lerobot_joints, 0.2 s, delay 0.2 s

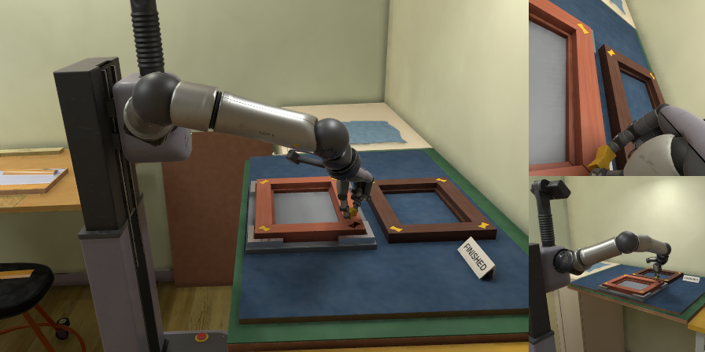R joints 151 64 11 87 -32 -49 -60, 497 -344 75, -1 0 -100, 70 71 0, 10, tips 13 22 105, 13 52 105, 6 37 56, -8 31 50. Torso joints 758. Base. Camera 338 -1190 493, -1 93 -37, 100 0 -4
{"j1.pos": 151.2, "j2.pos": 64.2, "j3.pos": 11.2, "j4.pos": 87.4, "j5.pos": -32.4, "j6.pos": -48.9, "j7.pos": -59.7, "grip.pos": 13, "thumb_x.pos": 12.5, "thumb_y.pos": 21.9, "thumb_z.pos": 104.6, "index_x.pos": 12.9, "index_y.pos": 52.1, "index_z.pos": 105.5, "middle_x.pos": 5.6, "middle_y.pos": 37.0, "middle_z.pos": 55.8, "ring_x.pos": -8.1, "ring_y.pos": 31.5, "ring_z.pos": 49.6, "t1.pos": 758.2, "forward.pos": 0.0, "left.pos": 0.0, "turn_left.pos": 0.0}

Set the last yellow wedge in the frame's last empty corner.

{"j1.pos": 148.8, "j2.pos": 64.5, "j3.pos": 12.0, "j4.pos": 84.5, "j5.pos": -31.6, "j6.pos": -48.8, "j7.pos": -61.3, "grip.pos": 0, "thumb_x.pos": 13.6, "thumb_y.pos": 34.4, "thumb_z.pos": 101.5, "index_x.pos": 14.5, "index_y.pos": 40.6, "index_z.pos": 101.7, "middle_x.pos": 5.6, "middle_y.pos": 37.0, "middle_z.pos": 55.7, "ring_x.pos": -8.2, "ring_y.pos": 31.9, "ring_z.pos": 50.0, "t1.pos": 758.2, "forward.pos": 0.0, "left.pos": 0.1, "turn_left.pos": 0.0}
